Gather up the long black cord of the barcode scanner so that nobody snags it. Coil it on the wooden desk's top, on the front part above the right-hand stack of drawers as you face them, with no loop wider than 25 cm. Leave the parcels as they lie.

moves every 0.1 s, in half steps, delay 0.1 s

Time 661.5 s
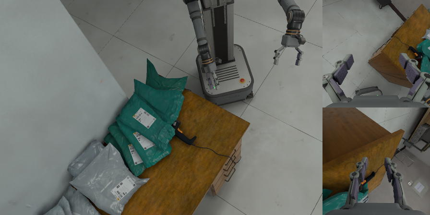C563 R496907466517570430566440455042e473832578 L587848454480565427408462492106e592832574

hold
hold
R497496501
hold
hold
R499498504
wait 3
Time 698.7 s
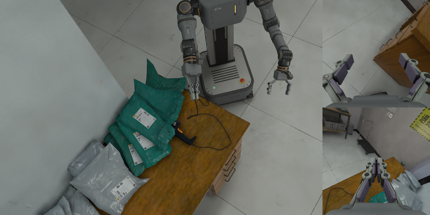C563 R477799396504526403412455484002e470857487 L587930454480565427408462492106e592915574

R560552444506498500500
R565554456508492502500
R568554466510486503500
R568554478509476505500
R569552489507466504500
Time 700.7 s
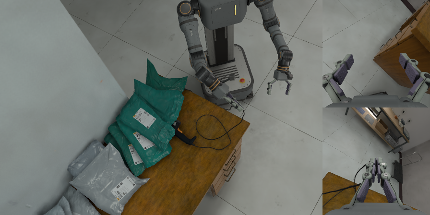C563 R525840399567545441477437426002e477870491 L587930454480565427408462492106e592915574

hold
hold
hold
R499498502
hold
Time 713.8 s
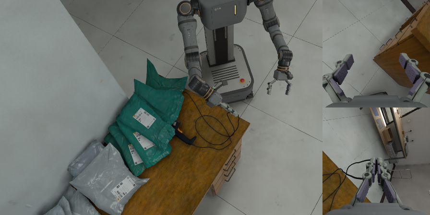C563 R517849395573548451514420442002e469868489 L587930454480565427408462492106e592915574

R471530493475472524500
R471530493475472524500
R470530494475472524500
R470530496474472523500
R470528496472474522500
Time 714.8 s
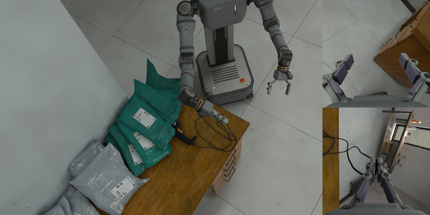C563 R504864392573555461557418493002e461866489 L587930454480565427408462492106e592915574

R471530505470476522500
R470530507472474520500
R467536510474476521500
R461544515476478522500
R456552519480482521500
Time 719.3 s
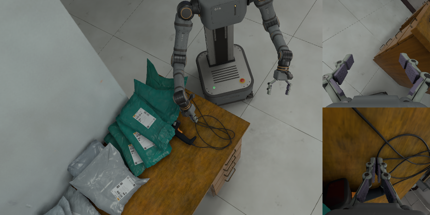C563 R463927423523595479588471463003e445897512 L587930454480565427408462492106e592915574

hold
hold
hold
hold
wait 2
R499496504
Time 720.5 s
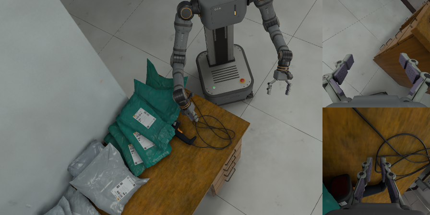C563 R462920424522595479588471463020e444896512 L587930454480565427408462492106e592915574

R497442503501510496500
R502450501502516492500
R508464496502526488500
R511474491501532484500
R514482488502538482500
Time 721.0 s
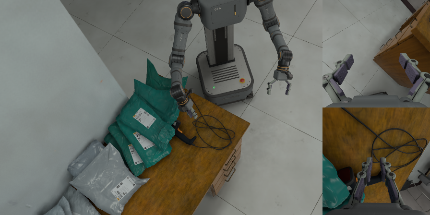C563 R462911423525594477580466450020e442893509 L587930454480565427408462492106e592915574

R514482488502540482500
R514484488502540482500
R514484488502540480500
R514488488502540480500
R512492489502540480500
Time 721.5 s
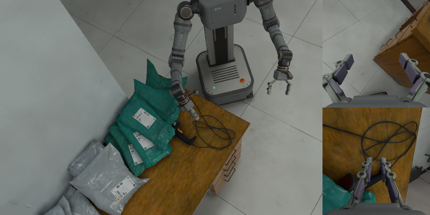C563 R465908420530591471558458430020e442893509 L587930454480565427408462492106e592915574

R511498493504540480500
R508504496504540480500
R507506498507540479500
R505510497507538479500
R505512497507538479500
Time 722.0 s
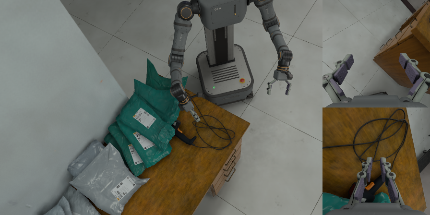C563 R467908419534587464526455415020e441895511 L587930454480565427408462492106e592915574

R504512499506538481500
R504510499506536481500
R504508499506532483500
R504504499504524487500
R504502501502516492500
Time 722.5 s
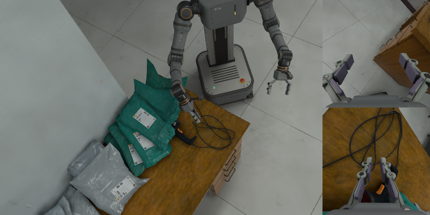C563 R468911418536584459493458409020e440897515 L587930454480565427408462492106e592915574

R501500503501508496500
hold
R499498502
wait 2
R503502499
R504508495
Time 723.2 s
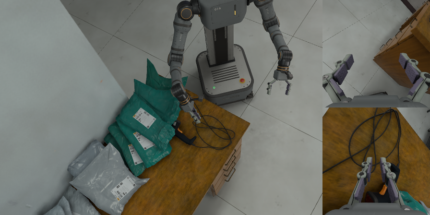C563 R468912418536584458489459409020e440898515 L587930454480565427408462492106e592915574

R506520489
R508530484
R509540480
R511542478
R511542480
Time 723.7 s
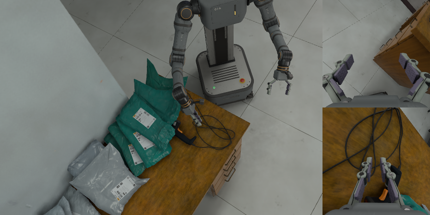C563 R470917415536584458489459409020e443898514 L587930454480565427408462492106e592915574

R511536485
R509530490
R506522494
R505514497
R503508499
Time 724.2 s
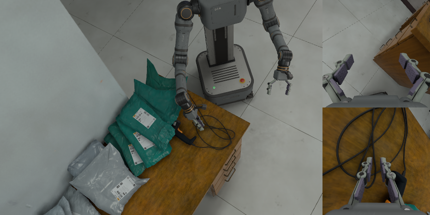C563 R472925411536584458489459409020e447899513 L587930454480565427408462492106e592915574

R503506499
hold
hold
R502506501500500500480
hold
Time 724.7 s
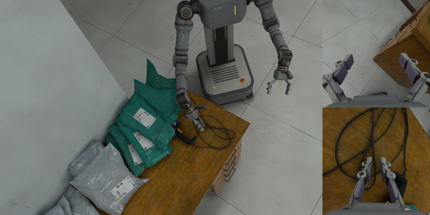C563 R472926411535584458490459409020e448899513 L587930454480565427408462492106e592915573

hold
hold
R500500500
hold
hold
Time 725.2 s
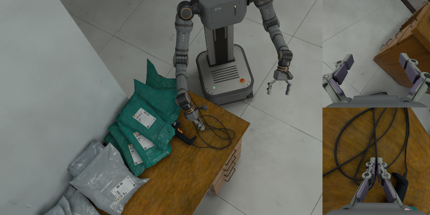C563 R473927411535584458490459409003e448899513 L587930454480565427408462492106e592915574

hold
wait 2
R506492500
R515482501499500497500
R534466499497500495500
R549452499494498492500
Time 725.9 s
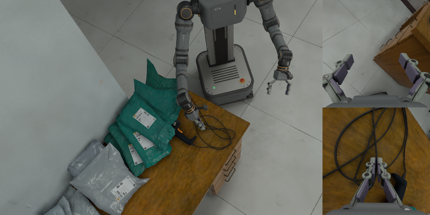C563 R475924410536583458489459410003e449899513 L587930454480565427408462492106e592915574

R564438498492498491500
R568428497493498489500
R571420500493498489500
R569416502493496489500
R564414504493496489500
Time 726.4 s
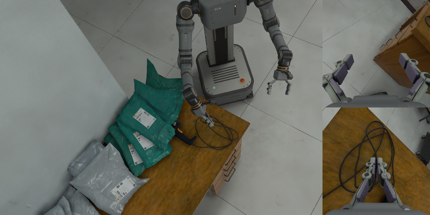C563 R488911410542578454487455412003e455898511 L587930454480565427408462492106e592915574

R559410507492498487500
R551406510492498487500
R549404512492500485500
R544402512494500485500
R542402514495500484500
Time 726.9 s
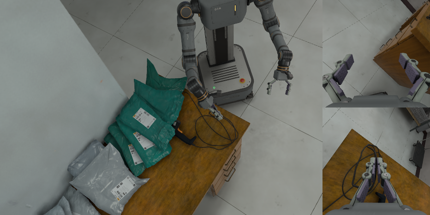C563 R501890411550571450484452414003e462896507 L587930454480565427408462492106e592915574

R539402515493500483500
R539400515493500483500
R541402511493500483500
R544402508493498483500
R550406502494498481500
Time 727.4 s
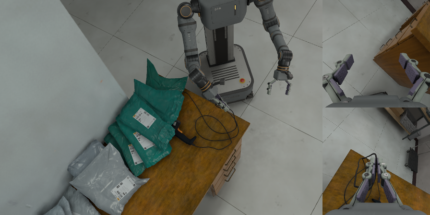C563 R511866414559561447477450417003e468889501 L587930454480565427408462492106e592915574

R554410497492500480500
R561422486490502480500
R569434476490502480500
R573458463489504482500
R572480454488506486500
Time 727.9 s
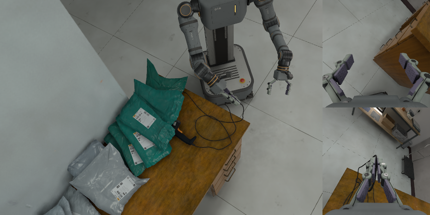C563 R524851411566549444470449419003e476883498 L587930454480565427408462492106e592915574

R561514448488508492500
R544540449490510499500
R517566453492512506500
R494582460495512509500
R475592469497510510500
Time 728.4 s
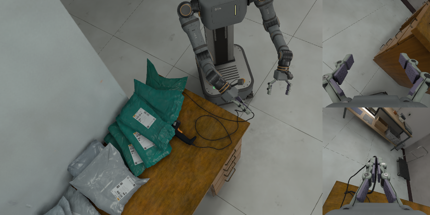C563 R535857400564543436463445425003e485881499 L587930454480565427408462492106e592915574

R462596475499510510500
R454594479499508508500
R452590480502510507500
R447588481505510504500
R446584480508514501500
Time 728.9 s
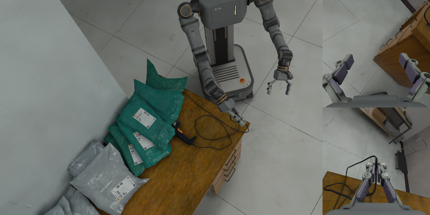C563 R525880393556547432461442428003e480890504 L587930454480565427408462492106e592915574

R446578480515518494500
R446572480520522490500
R447564481526524485500
R449560481527526482500
R449554483530526480500
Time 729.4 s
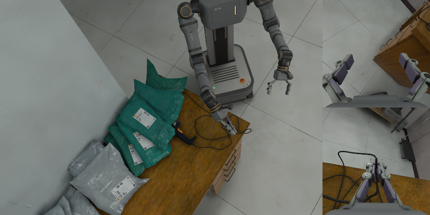C563 R514896388549553431447456427003e474891504 L587930454480565427408462492106e592915574

R447550487530528480500
R444546490530528480500
R444548496530528480500
R438548503531526483500
R434548510532526487500
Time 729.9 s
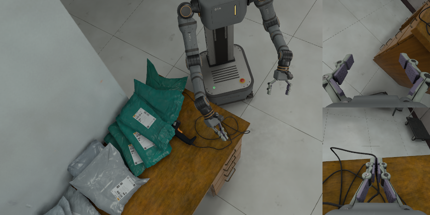C563 R503908385544562435428482433003e469890502 L587930454480565427408462492106e592915574

R426548520530524491500
R422550531531522495500
R419550541531522495500
R420546545530520497500
R426540547526520498500
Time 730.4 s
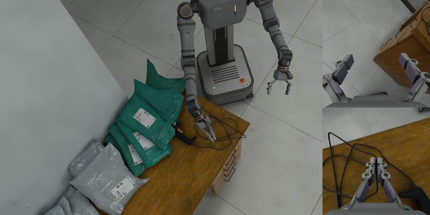C563 R484920392537575445415503447003e459891503 L587930454480565427408462492106e592915574

R435536544523516499500
R451526534517512499500
R467516523513508500500
R485506514
hold
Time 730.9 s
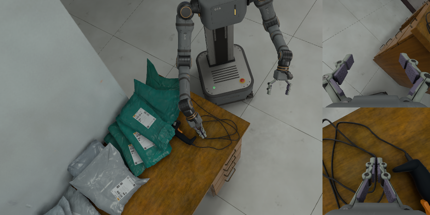C563 R473926398532582452411510456003e453894506 L587930454480565427408462492106e592915574

R499498504
hold
hold
R499498502500500500514
hold
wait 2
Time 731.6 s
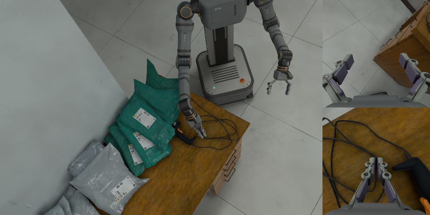C563 R473926399532582452411510456013e453894506 L587930454480565427408462492106e592915574

hold
hold
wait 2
R499494502
R499488504
R496474507
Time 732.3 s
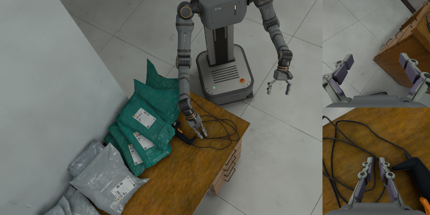C563 R473926399532582452411510456017e453893506 L587930454480565427408462492106e592915574

R497460510
R503450516498496499500
R511448523496494501500
R528452530492490504500
R545458536490484505500
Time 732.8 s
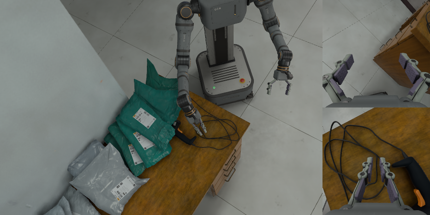C563 R474917402533581452412509454017e451894507 L587930454480565427408462492106e592915574

R556466540489482507500
R556472540490482505500
R544482531492486504500
R531488521495490503500
R515494511497494501500
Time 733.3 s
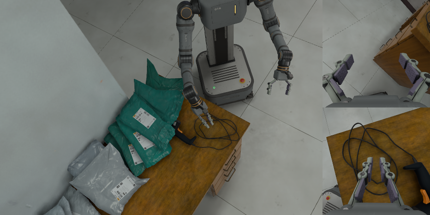C563 R485911410535579450418500443017e456900512 L587930454480565427408462492106e592915574

hold
hold
hold
R501502503499496502490
R505508504499494504500
R510522503500490506500
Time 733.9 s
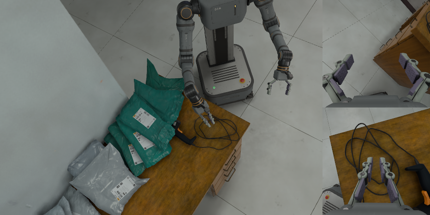C563 R486910410536579450419500442017e456900512 L587930454480565427408462492106e592915574

R512534502499486508500
R513546500499486508500
R513552498500490506500
R512552496
R508548494499498502500
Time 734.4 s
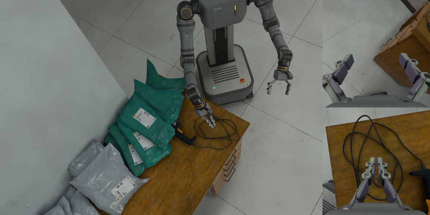C563 R488919410536581453424496435004e459901513 L587930454480565427408462492106e592915574

R503536497
R503522499
R502508501
hold
R499498502
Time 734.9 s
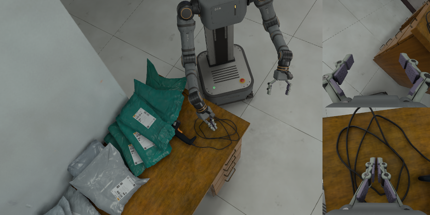C563 R490927409536581453425495434004e460902514 L587930454480565427408462492106e592915574

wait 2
R499500502
R499506502
R499510502
R499512502
R499498502
hold
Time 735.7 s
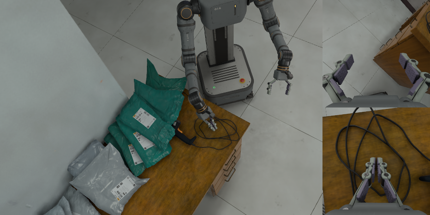C563 R490927409536580453425495434004e460902514 L587930454480565427408462492106e592915574

hold
hold
hold
hold
R500498506
R498498514
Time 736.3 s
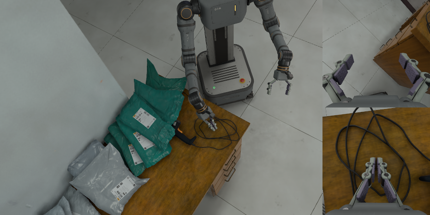C563 R490927409536581453425495434004e460902514 L587930454480565427408462492106e592915574

R498498527
R494498538
R495498549
R492500556
R493500561
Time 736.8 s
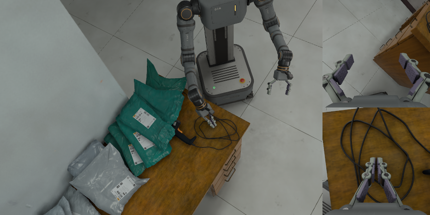C563 R489927416536581453425495434004e458906521 L587930454480565427408462492106e592915574

R493500561
R493498561
R493498561
R493498561
R493500561
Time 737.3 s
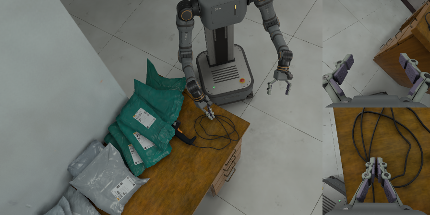C563 R487927429536581453425494434004e452911532 L587930454480565427408462492106e592915574

R493500561
R491500558
R493500548
R494500532
R494500506
